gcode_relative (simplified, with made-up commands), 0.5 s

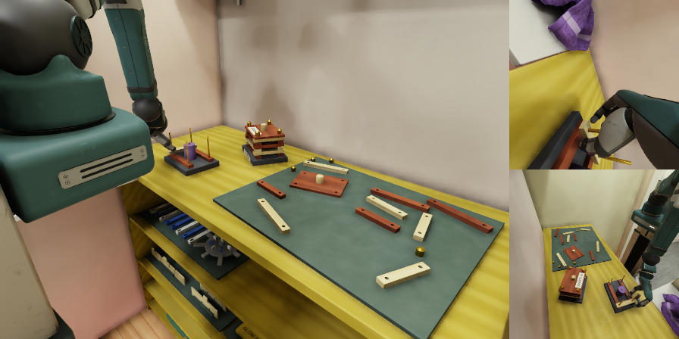R 504 363 51, 54 -12 -83, 23 97 1, 20, tips 15 23 124, 15 71 126, 7 44 72. Base. Camera -106 -461 424, 72 55 -42, 60 -80 -1

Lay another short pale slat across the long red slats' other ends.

G91 G1 X-9.7 Y2.1 Z25.3 A0.3 B0.4 C0.6 S19.6
M100 (middle) -0.9 -0.2 1.2
